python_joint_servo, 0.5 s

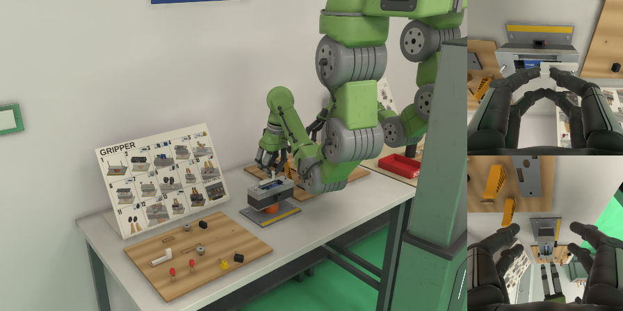R joints 21 -25 57 82 140 159 -70, 416 -206 190, 6 45 -89, -99 13 0, 71, tips 18 -44 146, 18 44 146, -18 44 146, -18 -43 146. L joints -27 -12 39 92 121 141 53, 443 33 169, 17 -1 -98, 13 99 1, 8, tips 18 11 146, 18 -13 146, -18 -5 145, -18 5 145. Torso joints 814. Base. Camera -383 977 762, 67 -63 -40, -69 -72 -2
right.servo_j([0.364, -0.443, 1.000, 1.429, 2.444, 2.780, -1.225])
right.gripper.move(0.071)
right.move_thumb(0.018, -0.044, 0.146)
right.move_index(0.018, 0.044, 0.146)
right.move_middle(-0.018, 0.044, 0.146)
right.move_ring(-0.018, -0.043, 0.146)
left.servo_j([-0.468, -0.214, 0.680, 1.608, 2.112, 2.464, 0.926])
left.gripper.move(0.008)
left.move_thumb(0.018, 0.011, 0.146)
left.move_index(0.018, -0.013, 0.146)
left.move_middle(-0.018, -0.005, 0.145)
left.move_ring(-0.018, 0.005, 0.145)
torso.move(0.814)
base.move(0.000, 0.000, 0.000)

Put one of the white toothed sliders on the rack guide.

right.servo_j([0.365, -0.444, 1.000, 1.430, 2.445, 2.780, -1.226])
right.gripper.move(0.072)
right.move_index(0.018, 0.045, 0.146)
right.move_middle(-0.018, 0.045, 0.146)
right.move_ring(-0.018, -0.044, 0.146)
left.servo_j([-0.553, -0.144, 0.588, 1.583, 2.170, 2.381, 1.071])
left.gripper.move(0.000)
left.move_thumb(0.018, -0.004, 0.139)
left.move_index(0.018, 0.009, 0.136)
left.move_middle(-0.018, 0.015, 0.135)
left.move_ring(-0.018, -0.014, 0.134)
